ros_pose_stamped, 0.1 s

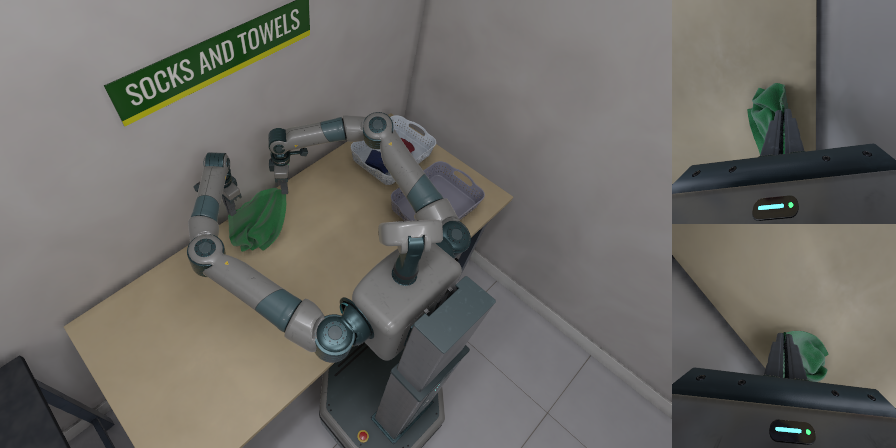R 700 -61 170, 0 1 -100, -77 64 0, 4. L 750 152 171, 0 0 -100, 100 7 0, 4. Base. Camera -237 527 1487, 42 -39 -82, -66 -75 1
right_pose: {position: {x: 0.7000, y: -0.0612, z: 0.1705}, orientation: {x: -0.426, y: 0.905, z: 0.003, w: 0.002}}
right_gripper: {position: 0.0038}
left_pose: {position: {x: 0.7498, y: 0.1523, z: 0.1707}, orientation: {x: -0.681, y: -0.732, z: 0.001, w: 0.000}}
left_gripper: {position: 0.0043}
base: {forward: 0.0000, left: 0.0000, turn_left: 0.000}

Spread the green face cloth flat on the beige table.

right_pose: {position: {x: 0.7197, y: -0.1107, z: 0.2275}, orientation: {x: -0.551, y: 0.834, z: 0.004, w: 0.001}}
right_gripper: {position: 0.0000}
left_pose: {position: {x: 0.7468, y: 0.1196, z: 0.2287}, orientation: {x: -0.685, y: -0.728, z: 0.001, w: 0.001}}
left_gripper: {position: 0.0061}
